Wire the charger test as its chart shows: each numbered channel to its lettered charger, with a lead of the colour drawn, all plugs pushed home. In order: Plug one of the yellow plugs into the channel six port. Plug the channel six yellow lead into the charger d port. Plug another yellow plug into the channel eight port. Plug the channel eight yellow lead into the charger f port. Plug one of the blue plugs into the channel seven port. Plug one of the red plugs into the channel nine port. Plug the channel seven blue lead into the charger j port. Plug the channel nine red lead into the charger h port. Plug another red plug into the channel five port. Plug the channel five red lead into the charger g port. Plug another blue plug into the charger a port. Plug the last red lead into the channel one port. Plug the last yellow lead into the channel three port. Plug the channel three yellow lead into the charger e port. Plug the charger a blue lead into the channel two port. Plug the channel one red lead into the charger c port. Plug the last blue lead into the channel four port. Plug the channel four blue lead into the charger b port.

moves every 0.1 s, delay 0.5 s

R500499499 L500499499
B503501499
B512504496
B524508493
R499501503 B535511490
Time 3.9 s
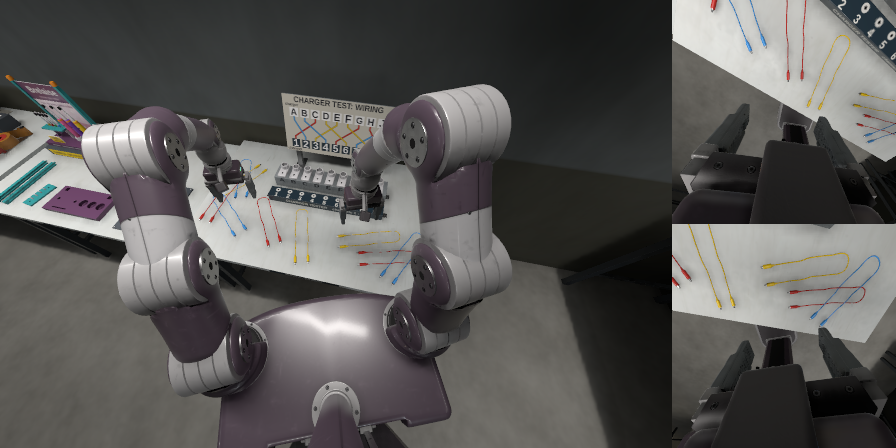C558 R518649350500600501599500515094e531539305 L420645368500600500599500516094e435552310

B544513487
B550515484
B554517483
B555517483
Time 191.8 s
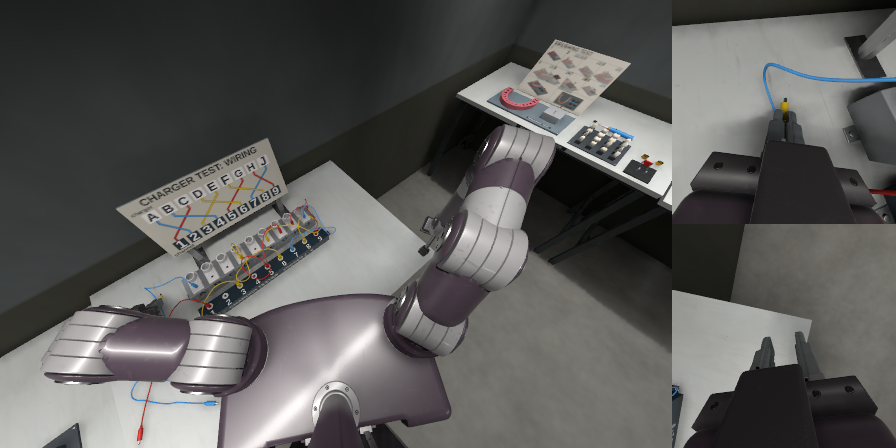C558 R589681356523588541588500452032e569562321 L332722303481571568596500527031e380622261

Re500500499 L501480500e496478500
L501482500e500483500
L501490500
hold
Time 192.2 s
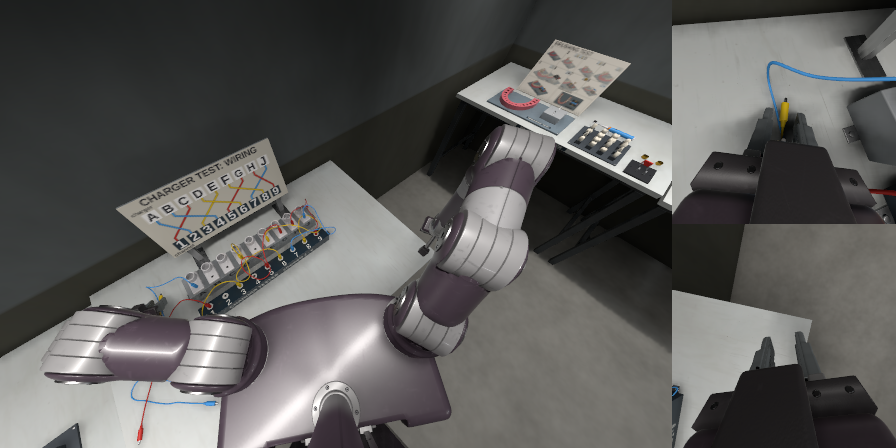C558 R589681356523588541588500452032e570562321 L332721303481571568596500527031e380620261

hold
hold
L500503501500499500491
L500507503
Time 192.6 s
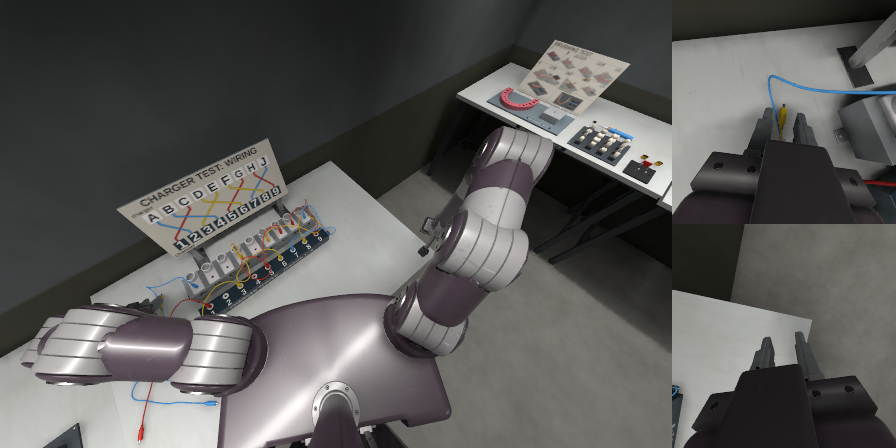C558 R589682356523588541588500452032e570564321 L332714303481571568596500527031e379614261

L500511505500499500500
L499513506500498500500
L499512504
L500509501
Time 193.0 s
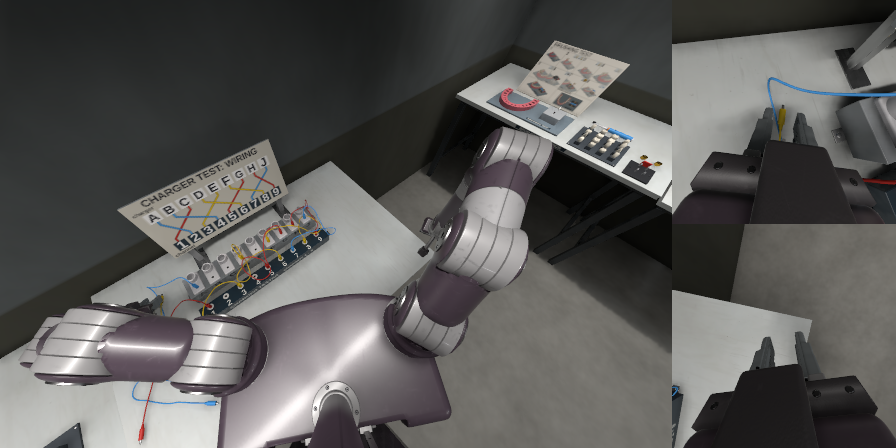C558 R589683356523588541588500452032e570564321 L332715303481571568596500527027e379615261

L501506499
L501502499
hold
hold
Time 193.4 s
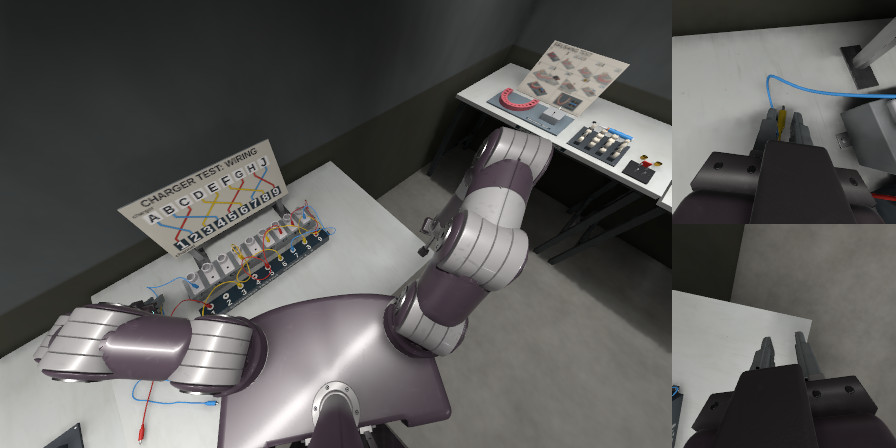C558 R589683356523588541588500452032e570564321 L331720306480571567596500529022e379621263

hold
L500499500500500500477
hold
hold
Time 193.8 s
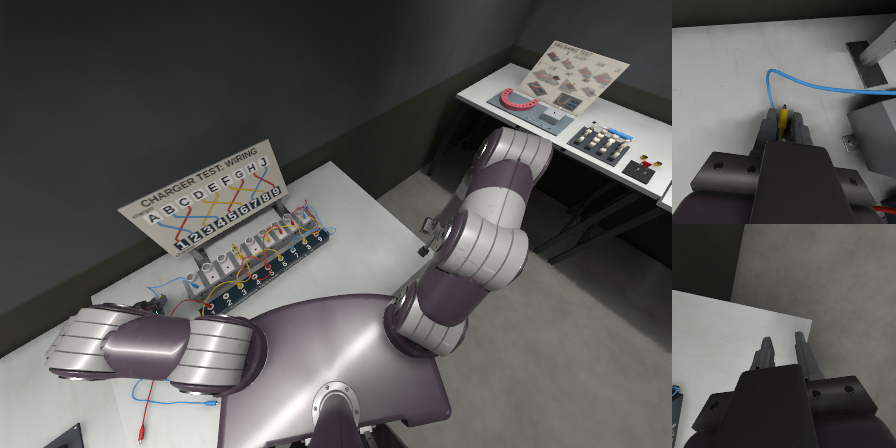C558 R589683356523588541588500452032e570564321 L331723306480571567596500529022e379623263

L501499499
L501496499
L501492499
L497491498
L490493496
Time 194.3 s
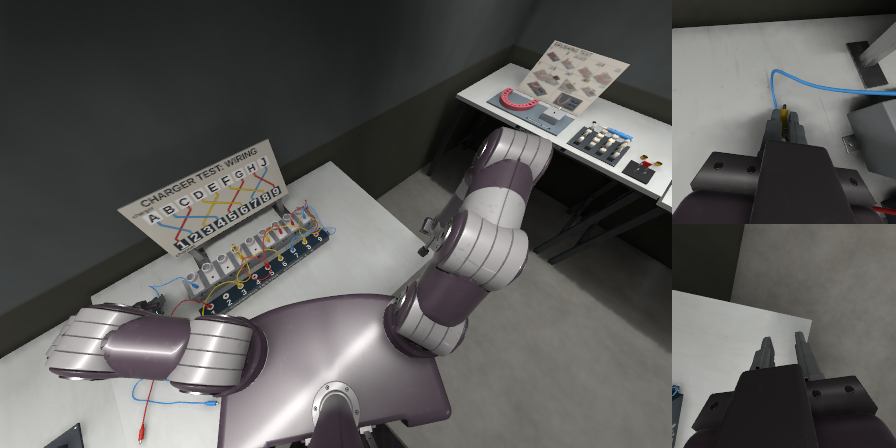C558 R589683356523588541588500452032e570564321 L331723306480571567596500529011e379623263

L483495494
L479498493
L481501494
L486504495
